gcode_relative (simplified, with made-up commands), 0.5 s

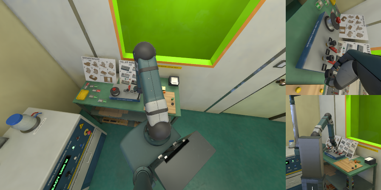R 493 -176 999, 2 -47 -88, 96 26 -12, 13, tips 15 26 124, 15 64 126, 6 45 65. Base. Head -35 56. Camera -1 132 1797, 46 -32 -83, -57 -82 0

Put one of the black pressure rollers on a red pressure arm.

G91 G1 X113.5 Y48.5 Z30.2 A-0.8 B2.4 C10.4 S0.0
